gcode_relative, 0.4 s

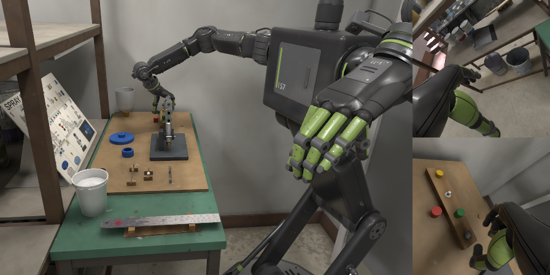R 301 -589 83, 2 7 -100, -95 -30 -4, 22, tips 17 21 107, 17 73 108, 6 44 74, -10 40 66, -22 39 60. L 334 385 352, 0 0 -100, -100 0 0, 96, tips 15 12 123, 21 -106 124, 4 -106 125, -13 -107 122, -28 -104 102. Base. Camera 637 653 534, -37 -84 -40, -92 39 4

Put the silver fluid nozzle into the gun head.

T1 G91 G1 X-5.9 Y-2.7 Z-10.0 A-3.0 B1.1 C-1.8 S22.7
